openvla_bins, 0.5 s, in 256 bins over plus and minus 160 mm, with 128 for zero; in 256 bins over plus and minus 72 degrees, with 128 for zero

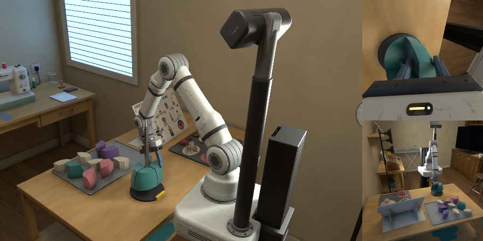R -120 218 1531, 28 96 6, 82 -20 -54, 50. Base. Camera 977, 4 -91 -42

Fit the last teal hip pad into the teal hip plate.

127 126 128 128 128 128 153 128 128 128
